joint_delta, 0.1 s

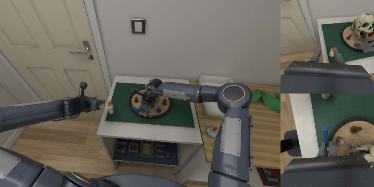R joints 6 69 45 83 120 -55 -30, 513 53 66, 1 28 -96, 100 -3 0, 11. L joints 70 34 60 124 54 -17 72, 503 287 157, 72 -18 -67, -24 -97 0, 44. Torso joints 533. Base. Head 6 48. Camera 51 10 745, 66 7 -74, 10 -99 0

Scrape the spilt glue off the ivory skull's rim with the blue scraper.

R530486499520500497484489 L499499499500501500500500 B500500500
